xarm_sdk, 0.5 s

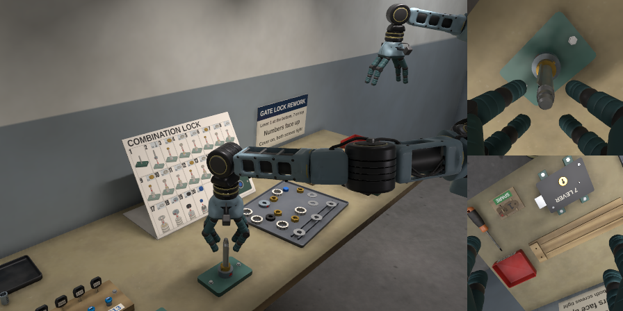R 471 -198 379, 0 0 -100, 44 90 0, 112, tips 19 -66 131, 19 66 131, -19 66 131, -19 -66 131. L 435 610 91, -1 -1 -100, 68 74 -1, 34, tips 19 26 131, 19 -24 131, -19 -22 130, -19 22 131. Base. Camera -143 1153 660, 66 -64 -39, -69 -72 2
right.set_servo_cartesian([471.3, -198.0, 378.9, -179.8, -0.1, 153.6])
right.set_gripper_position(850)
right.move_thumb(18.6, -65.9, 131.2)
right.move_index(18.6, 65.7, 131.2)
right.move_middle(-18.6, 65.7, 131.2)
right.move_ring(-18.6, -65.7, 131.2)
left.set_servo_cartesian([434.6, 610.4, 91.5, -179.2, -0.2, 137.4])
left.set_gripper_position(259)
left.move_thumb(18.6, 25.8, 130.9)
left.move_index(18.6, -24.4, 130.8)
left.move_middle(-18.6, -21.8, 130.3)
left.move_ring(-18.6, 21.6, 130.6)
base.move(0.0, 0.0, 0.0)

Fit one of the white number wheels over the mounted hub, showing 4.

right.set_servo_cartesian([471.2, -198.2, 378.9, -179.8, -0.1, 153.6])
left.set_servo_cartesian([446.9, 505.6, 141.6, -179.4, 0.0, 124.0])
left.set_gripper_position(262)
left.move_thumb(18.6, 25.3, 130.9)
left.move_index(18.6, -24.7, 130.8)
left.move_middle(-18.6, -24.7, 130.6)
left.move_ring(-18.6, 24.7, 131.1)
base.move(0.0, 0.1, 0.0)
